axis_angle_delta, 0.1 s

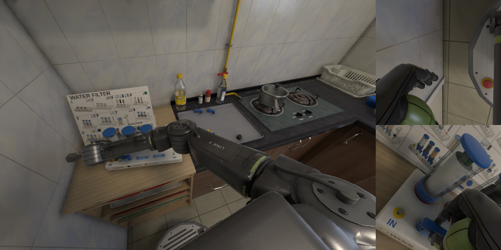R 524 122 893, 0 -4 -100, 96 -30 1, 2, tips 15 36 123, 15 62 125, 7 45 63, -10 43 56, -22 42 51. L 28 258 495, -76 -24 -61, -39 -59 71, 96, tips 15 12 123, 21 -106 124, 4 -106 125, -13 -107 122, -28 -104 102. Base. Head -25 45. Camera 95 -32 1443, 64 -30 -71, -42 -91 0

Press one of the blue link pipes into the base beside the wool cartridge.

right position: 0.1 0.0 0.2; rotation: 0.18 0.98 -0.03 0.4; gripper: 0.0; thumb: 0.6 3.8 -2.2; index: 0.9 -4.2 -2.4; ring: 0.0 0.0 0.0; little: 0.1 0.0 0.0
left position: 0.0 0.0 0.0; rotation: 0.21 -0.98 -0.06 0.1
base: 0.0 0.0 0.0
head: 0.1 0.0
